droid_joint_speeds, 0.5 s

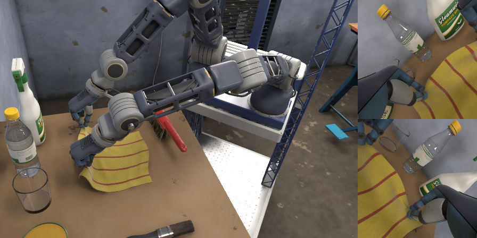R joints -5 31 -33 113 31 5 -6, 694 -346 942, 1 0 -100, 75 -66 0, 0, tips 12 32 105, 14 43 105, 5 38 53, -9 36 47. L joints -7 63 45 56 -30 38 -7, 821 -236 947, -7 -7 -99, -68 73 0, 0, tips 12 -32 105, 14 -42 105, 5 -38 53, -9 -36 47. Torso joints 512. Camera 1268 192 1615, -72 -28 -64, -43 90 9

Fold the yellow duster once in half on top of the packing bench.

[-0.49, -0.18, -0.35, 0.33, -0.03, -0.06, 0.13, 1.00, 0.000, 0.000, 0.000, 0.000, 0.000, 0.000, 0.000, 0.000, 0.000, 0.000, 0.000, 0.000, 0.36, -0.33, 0.09, 0.72, -0.03, -0.28, 0.13, 1.00, 0.002, 0.002, 0.002, 0.000, -0.002, 0.002, 0.000, 0.000, 0.000, 0.000, 0.000, 0.000, 0.000]
